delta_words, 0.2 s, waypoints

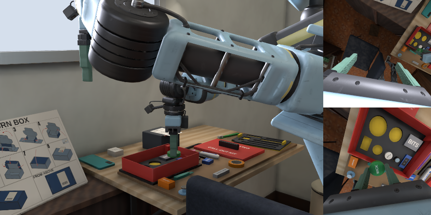R 38 338 1043, 0 100 0, 11 0 99, 42. L -122 63 741, -1 100 0, 51 0 86, 110. Base. Camera 438, 0 19 98, 100 1 0

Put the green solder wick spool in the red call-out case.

R left 31 down 4 away 42 cw 4 close 1 L right 0 B500500500
